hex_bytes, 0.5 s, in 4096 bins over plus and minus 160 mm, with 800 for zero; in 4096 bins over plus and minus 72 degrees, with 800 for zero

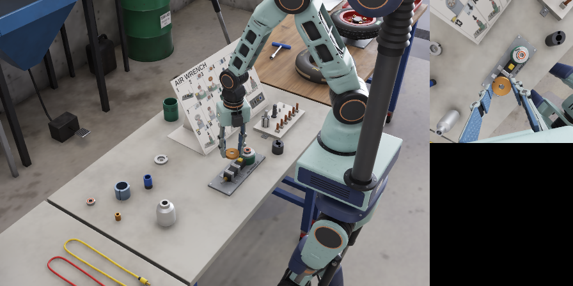R 47 1081 1299, -1 100 0, 95 1 31, 48. Base. Camera 2029, -1 63 78, 100 1 0

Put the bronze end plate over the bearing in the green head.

A93B687098007FB80EB81800800800
